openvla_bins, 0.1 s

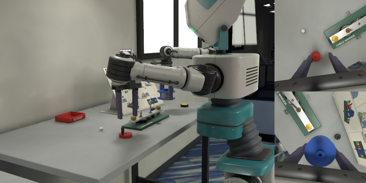R 167 29 1736, 2 99 15, -33 -14 93, 103. L -43 103 1339, 2 99 15, 81 -11 58, 70. Base. Camera 394, -2 -99 -15

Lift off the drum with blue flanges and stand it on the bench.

134 139 139 128 143 131 185 132 125 144 128 128 128 87 128 128 128
